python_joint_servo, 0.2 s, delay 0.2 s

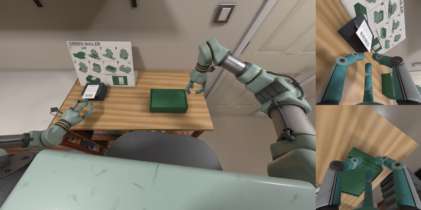R joints 74 30 -72 91 -148 125 9, 533 -153 984, -1 0 -100, -100 -10 1, 35, tips 0 -26 147, 22 13 146, -22 13 147. L joints 45 90 -109 115 -62 -59 -8, 400 466 935, 96 -12 -26, 26 5 96, 22, tips 0 19 147, 16 -9 147, -16 -9 147. Torso joints 436. Base. Head 6 56. Camera 95 10 1458, 55 6 -84, 11 -99 0
right.servo_j([1.293, 0.517, -1.248, 1.594, -2.578, 2.189, 0.150])
right.gripper.move(0.035)
right.move_thumb(0.000, -0.026, 0.147)
right.move_index(0.022, 0.013, 0.146)
right.move_middle(-0.022, 0.013, 0.147)
left.servo_j([0.784, 1.575, -1.895, 2.008, -1.079, -1.021, -0.146])
left.gripper.move(0.022)
left.move_thumb(0.000, 0.019, 0.147)
left.move_index(0.016, -0.009, 0.147)
left.move_middle(-0.016, -0.009, 0.147)
torso.move(0.436)
base.move(0.000, 0.000, 0.000)
head.move(0.108, 0.986)

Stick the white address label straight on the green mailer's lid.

right.gripper.move(0.036)
right.move_index(0.023, 0.013, 0.147)
right.move_middle(-0.023, 0.013, 0.147)
left.servo_j([0.767, 1.593, -1.901, 2.006, -1.028, -1.090, -0.203])
left.move_middle(-0.016, -0.010, 0.147)
